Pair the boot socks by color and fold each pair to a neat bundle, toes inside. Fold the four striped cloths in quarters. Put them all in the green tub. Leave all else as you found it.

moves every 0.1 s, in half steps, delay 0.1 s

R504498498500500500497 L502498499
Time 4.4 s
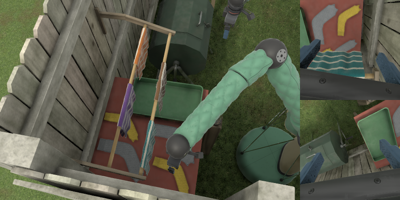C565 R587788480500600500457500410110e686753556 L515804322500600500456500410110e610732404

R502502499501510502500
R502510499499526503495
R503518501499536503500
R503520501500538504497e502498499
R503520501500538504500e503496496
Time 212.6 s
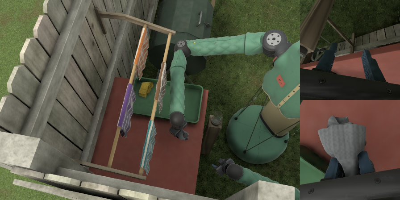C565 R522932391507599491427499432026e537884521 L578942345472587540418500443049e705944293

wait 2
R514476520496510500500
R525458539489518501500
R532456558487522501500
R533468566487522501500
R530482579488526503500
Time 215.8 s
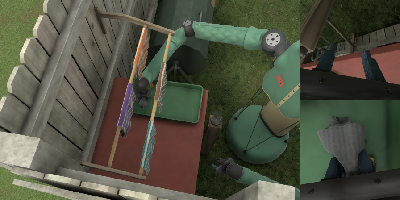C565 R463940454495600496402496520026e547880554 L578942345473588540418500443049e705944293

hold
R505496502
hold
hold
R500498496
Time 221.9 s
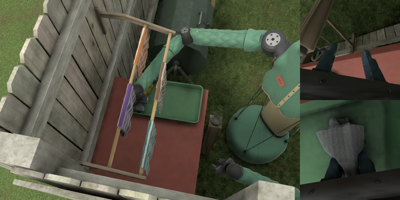C565 R458949450500600499402501521026e543883545 L578942345472588540418500443049e705944293

hold
R503500496
hold
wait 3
R502498499500500500509
hold
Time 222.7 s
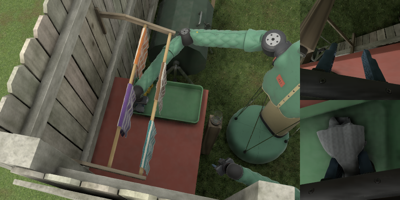C565 R458950450500600499402500521026e543884544 L578942345472588540418500443049e705944293

hold
hold
R503498501500500500509
hold
R502498499500500500509
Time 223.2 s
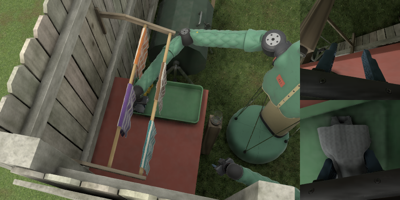C565 R458950450500600499402500521044e543884544 L578942345472588540418500443049e705944293

hold
R502498499500500500510
hold
R503498501500500500509
hold
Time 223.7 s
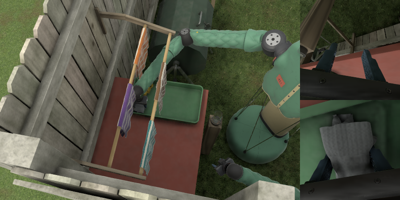C565 R458950450500600499402500521063e543884544 L578942345472588540418500443049e705944293

R504498500500500500509
hold
R502498499500500500510
hold
R502496499
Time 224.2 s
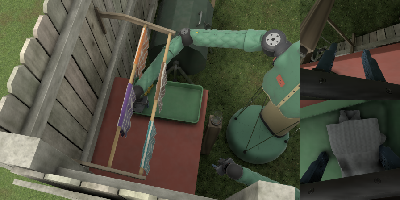C565 R458950450500600499402500521090e543884544 L578942345472588540418500443049e705944293

R503486501
R503472501
R504452498
R504438498
R504436500
R504442500
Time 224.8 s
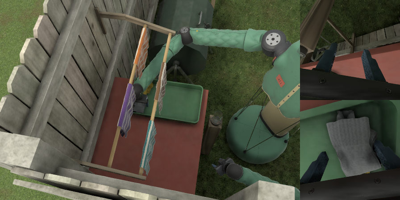C565 R458944449500600499402500521090e543881545 L578942345473588540418500443049e705944293

R511454499500498504500
R520464500499496512497
R530472503496496515500
R536476505495496513500
R526484503
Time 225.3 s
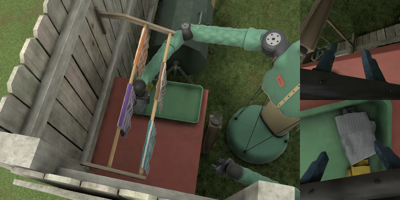C565 R460932450495600498402495519090e544877551 L578942345473588540418500443049e705944293

hold
R503498496500500500500
hold
hold
R504494500
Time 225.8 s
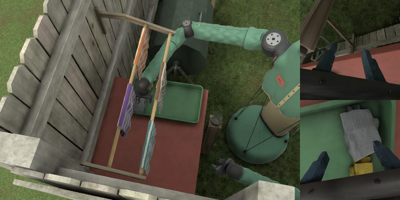C565 R464931450490599497402491518087e546877554 L578942345473588540418500443049e705944293

hold
hold
hold
hold
hold
hold
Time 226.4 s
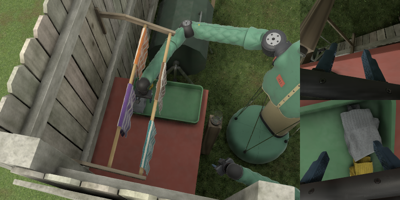C565 R464930451490599496402491518087e546877554 L578942345472588540418500443049e705944293

R504494500
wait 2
R502496499
hold
R514496507499500503494
R535500519495500504500
R552502531494500507487
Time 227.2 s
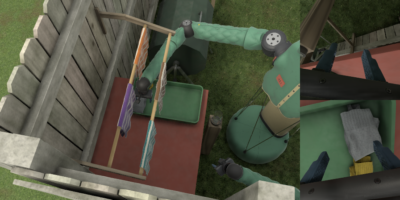C565 R465930451490599496402491518087e546877555 L578942345473588540418500443049e705944293

R558502535493500508500
R557502533493500508493
R556502534493500508500
R555504532494500507493
R555502532494500505500e534488548
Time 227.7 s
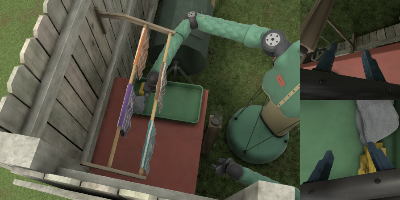C565 R477931459484598491403486518067e556876572 L578941345472588540418500443049e705944293

R547502524495500504500
R526498512
hold
hold
hold
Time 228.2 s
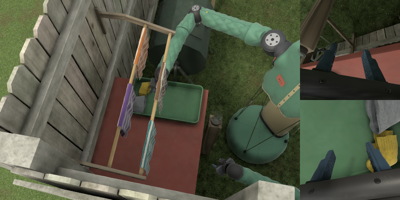C565 R487933465480597487403482519060e562873581 L578941345472588540418500443049e705944293

R503496501
R504494503
R504494503
hold
hold
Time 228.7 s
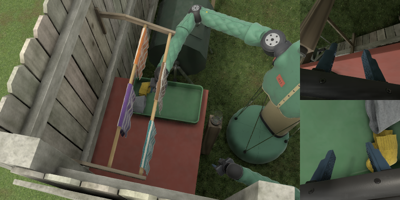C565 R487933465480597487403483519060e562873581 L578942345472588540418500443049e705944293

hold
B497502500
B488509498
B477518496
B466526494
B457533492
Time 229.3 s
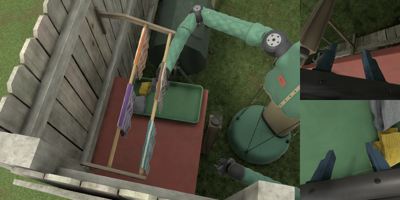C565 R490934466481597487403483519060e569873581 L580942345473588540417500444049e710944292

B453537491
B453537491
R496504500 B457533492
B463528494
B474520496
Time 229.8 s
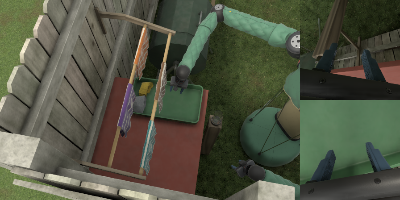C565 R522932466479597488404482522060e601873579 L609941342474587541416499446049e733944286

B486511498
R498498501498500501500
hold
hold
hold
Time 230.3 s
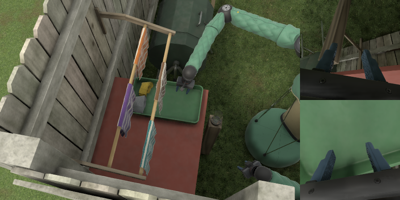C565 R529933465479597488404483523060e610873578 L616942341474588541415500447049e740944284

hold
R508492498
hold
hold
hold
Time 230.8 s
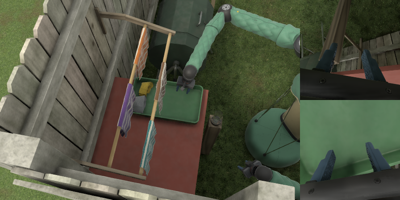C565 R530932465479597487404482523060e611873578 L617941341474588541415500447049e741944284

hold
R504494498 L504496498
R504484498e493496490 L504486498e493490503
R504470498e493482490 L504472498e493476503
R502456499e493466490 L502458499e493462503
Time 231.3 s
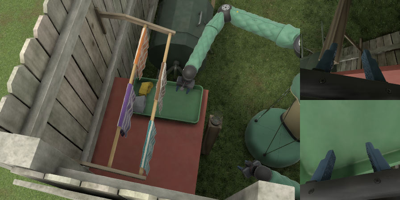C565 R530932465479597487404483523060e611872578 L616941341474588541415500447049e741943284

R503446501e491458491 L503448501e490454502
R503438501e491456491 L503440501e487452500
R504442498e491460491 L504444498e487454501
R504454498e490464489 L504454498e492458502
R502456499e492464488 L502458499e493458503
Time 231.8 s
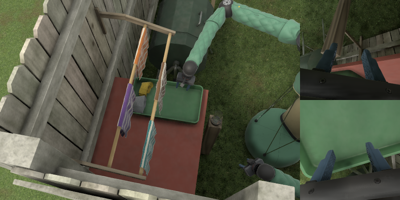C565 R530919466479597487404482523060e611861579 L616928341474588541415500447049e740931283

R502454499e493462490 L502456499e493458503
R504452498e493462490 L502454499e491458504
R504454498e493464490 L504456498e493460503
R502454499e493464490 L504456498e493458503
R502464499e492464488 L504464498e496460506
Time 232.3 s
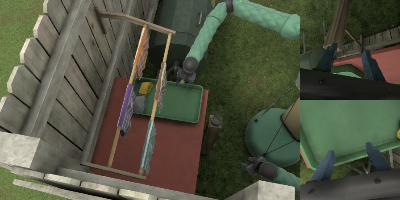C565 R530909465479597487404482523060e611850579 L616918341474588541415500447049e740920284

R504478498e492478488 L502480499e496474506
hold
hold
hold
hold
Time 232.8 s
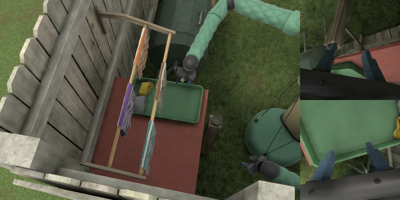C565 R530904465479597487404482523060e611844578 L616913341474588541415500447049e741915284

hold
Re491500491
Re487484491
Re484474490 L504496498
Re484470490
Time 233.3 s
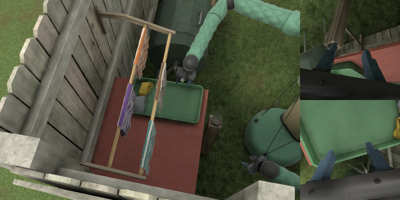C565 R530904465479597487404482523060e610842579 L616913341474588541415500447049e741915284

Re487474491
Re487474491
Re487474491
Re482468486
Re486472489
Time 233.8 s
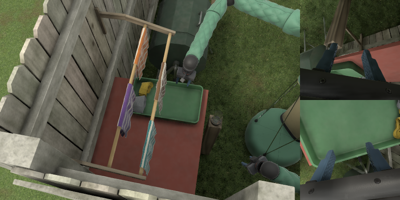C565 R530904465479597487404482523060e609834579 L616913341474588541415500447049e741915284

Re485474487
Re484474485
Re484472485
Re483468483
Re483468483
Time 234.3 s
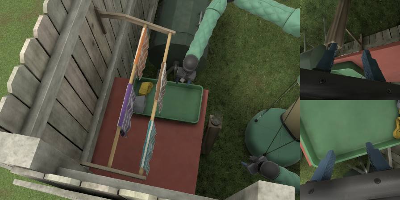C565 R530904465479597487404482523060e607825578 L616913341474588541415500447049e741915284

Re483468483
Re484472485
Re485470483 Le493494503
Re484470481
Re484468479
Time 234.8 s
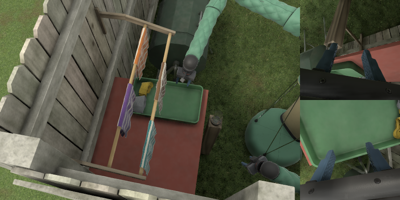C565 R530904465479597487404482523060e606817577 L616912341474588541415500447049e741914284

R503496501e483466477
Re486464480
Re485460478
Re484464476
hold
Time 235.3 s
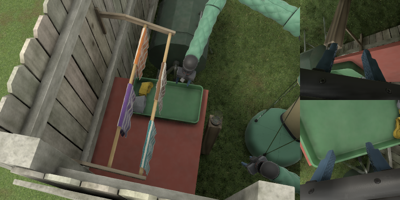C565 R530904466479597487404482523060e605808574 L616913341474588541415500447049e741915284

hold
hold
hold
R506484495504500503500e490504489 L472482520495504504500
R510472489507500506497e488510488 L443468538489508510500
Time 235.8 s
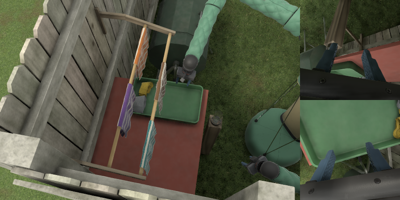C565 R530904466479597487404482523060e604805573 L616912342474588541415499447049e741915284

R510466489507500506500e491504491 L427460547485508511500
R510466489505502506500 L426456546485508511500
R508464489506502508500 L430456544487508510500
R509456487508500507500 L431450541485508511500
R509458487508500507500 L435452541485508511500
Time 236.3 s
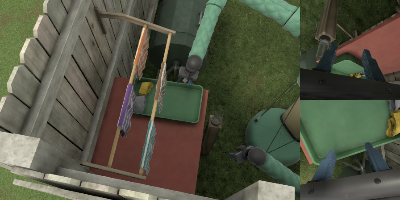C565 R531895463473596493406475523057e604804573 L596902353469590532412486455049e717912288

R507456488508502507497 L435450541486508513500
R507454488507502506500 L434448542488510512500
R506454489507500506500 L435448541487510510500
R504454489507500506500 L435448541485508511500e416464537
R504450489508500507500 L435444541486508513500
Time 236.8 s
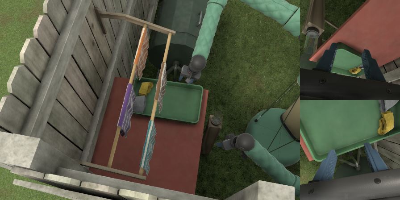C565 R533885460468595499408468521054e604800571 L578890364463590523411472465049e695904294

R504450489508502507500 L440444537488508512500
R506452489508502507497 L441442534485508511500
R503448488507500506500e486476476 L442440536485508511500
R501446488505500506496e488472475 L442440536485510511500
R499446489506500508500e488474475 L443440534488508512500
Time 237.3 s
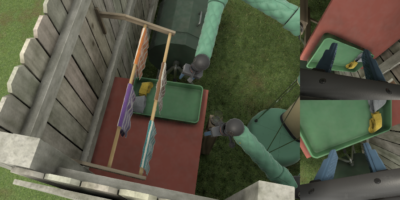C565 R533873457462592505410462520050e602795569 L561876374456589515412460476049e675893301

R499444489508502507500e486480476 L444436535488508512500
R499442489506502508500e487482477 L447436534490510511500
R499442487504500509500e489484481 L447436534492510511500
R499438487503500512500e491482482 L448434535494512511500
R497436488503500512500e493478481 L449430533494512511500
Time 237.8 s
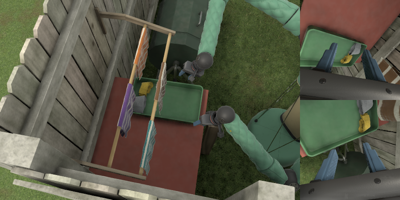C565 R531859455455589510413454519050e602789566 L545861383449585510414450488049e660880308

R494434487503500512500e493478481 L453430531494510511500
R494436487503500512500e491482482 L454432528494510510500
R498456492e492486484 L472454520
R503484496 L492480506499502503500
R504496498
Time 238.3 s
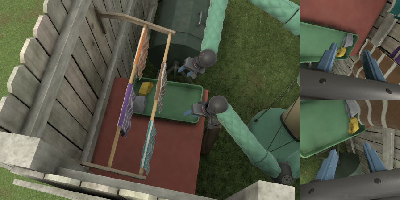C565 R530846453448585511417447518050e603783564 L534847389444582511417444498049e649867315

hold
hold
hold
L506496499
R505498497 L507496497
hold
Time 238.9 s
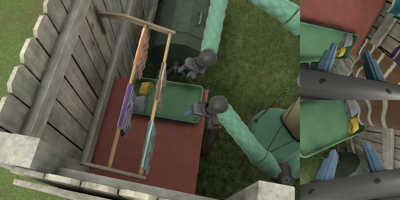C565 R530846453448585512417447518050e603783564 L534847389444582511417444497049e649867315

hold
hold
R499468494501500506500 L484468512498504505500
R493440490502500510500 L464438526495510509500
R492424488503500512500 L455420532494512510500
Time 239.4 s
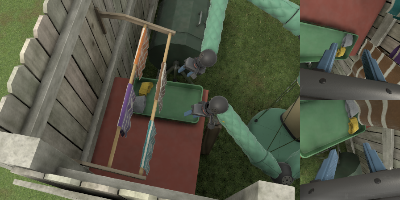C565 R530844452447584512418445518050e603782564 L533845389443581511418443499049e648866315

R491424491503500512500e494474478 L456420529494512510500
R490420489503500512500e494472478 L457418527494510511500
R490418487503500512500e493472477 L459418526496510511500
R489418485501500513500e495470476 L459418526496510511500
R490422487503500512500e495474476 L461420525494510511500
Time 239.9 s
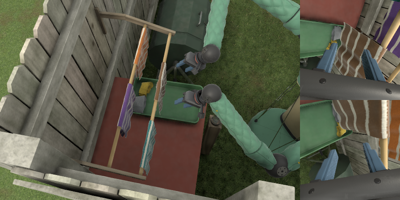C565 R526825449439578514424437516050e603775561 L520825397437577513424436510049e638850323

R497450493 L478448515
L495476504499504503500
hold
hold
R494498501 L496504500503500512500
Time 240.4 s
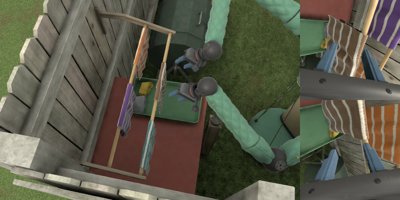C565 R524815448435574515427433515050e604771559 L515814401435574514427433516049e635841327

R484500503498500501500 L488510503505500524500
R480502505 L485514505507500530500
R480502505500500500497 L483510506508500532500
R480500505 L483512506508498532500
R480498505 L482512504507498530500
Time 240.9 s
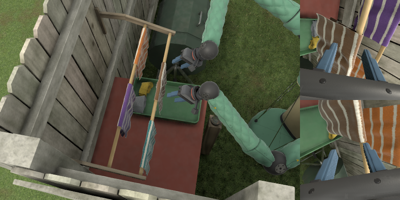C565 R520816449435574514427433516048e603772559 L511817402422560517441420513049e638851325

R480500505 L485510505507500530500
R480500505 L485510505506500531500
R480500505 L486510504506500532500
R480500505 L485510505508500532500
R480502505 L486512504508500532500
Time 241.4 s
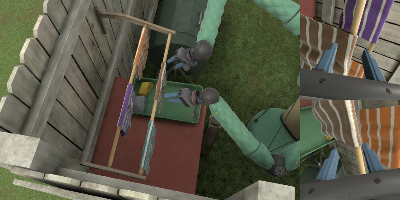C565 R514817450435575514427433516047e602773558 L506821403409536519465407508049e642864325

R482500504499498503500 L487508506506500528500
R489498501 L495506503504500518500
R498496501e491498486
Re491496485 L504494498501500502500
hold
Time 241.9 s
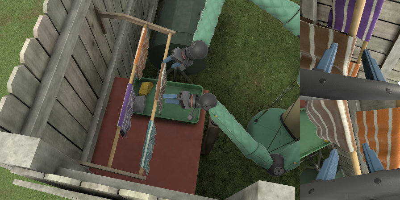C565 R509818452434574513428433515047e602774558 L502824404404518520483402504049e645874327

hold
L504498498
hold
R501496497
hold
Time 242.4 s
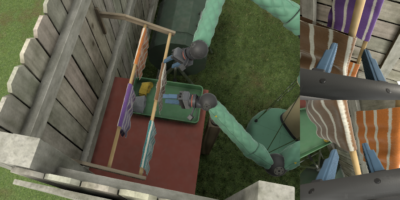C565 R509818451434574513428433515047e602773558 L502824404404517520483402504049e645874327

hold
hold
R495508503 L490498502
R485518505 L476500505
R480524505 L470502507
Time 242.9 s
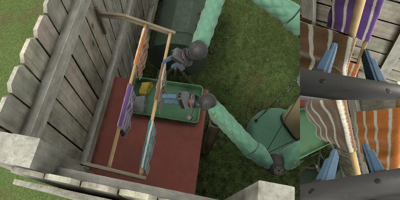C565 R508819452434574513428433515047e602773558 L501824404404517520483402504049e645874328

R482520504500500500497 L472502506
R486518502 L478500506
R490514502 L482500504
R494508501 L487498501
R496504500 L492498502
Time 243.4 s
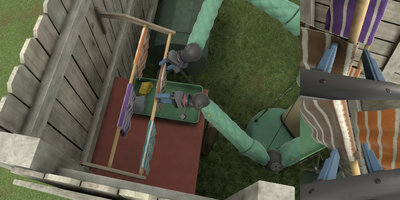C565 R503825453434574513428433515044e600776557 L493825406404518520483402504049e642871332

L498496501
R502500499
hold
R504498500500500500497 L504498498500500500497
hold
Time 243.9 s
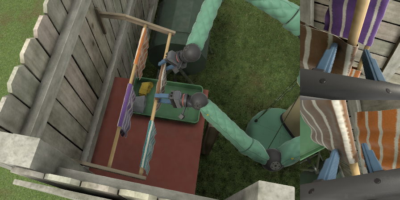C565 R502826453434574513428433515044e600777557 L492825406404517520483402504049e641870333

hold
R504494498500500500497 L504496500500500500497
hold
R504496498500502500497 L504494498500500500497
hold
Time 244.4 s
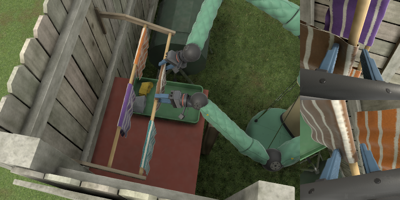C565 R502826453434574513428433515038e600777557 L492826406404518520483402504043e641870333

R504496498500500500497 L504496498501500502497
hold
R504496498500500500497 L504496500500500500497
hold
R505496497
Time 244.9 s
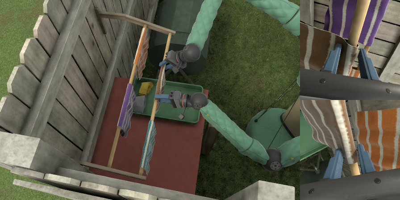C565 R501826453434574514428433516029e600777557 L492825406404517520483402504034e641870333

hold
R504496498500500500497 L504498498500500500497
hold
R504496498500500500497 L504496498500500500497
hold
